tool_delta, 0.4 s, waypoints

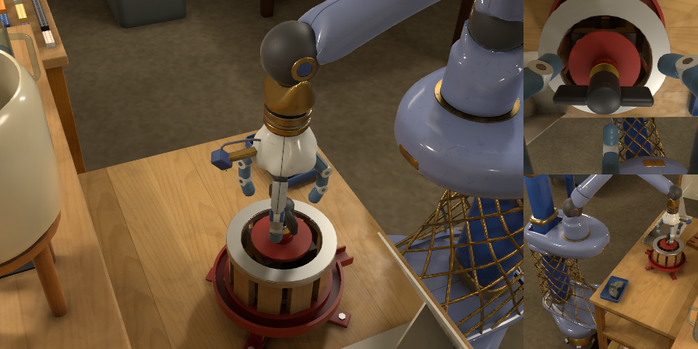R 44 626 619, -1 100 1, 12 0 99, 94, tips 0 -56 147, 47 27 147, -48 27 147. Base. Camera 843, 2 68 74, 100 -3 0

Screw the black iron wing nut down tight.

R528540499500500500499t500501500i500500500m500500500 B500500500
